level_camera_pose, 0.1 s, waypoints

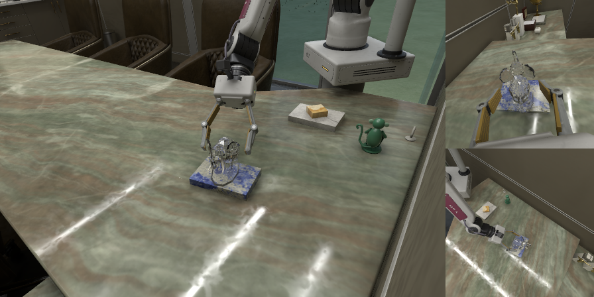R -20 365 531, -21 57 -79, -97 0 26, 94. Camera 450, -4 57 82, 100 8 0
R495591383479557421403500526094

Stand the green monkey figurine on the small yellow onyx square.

R503584395478557421404500526091
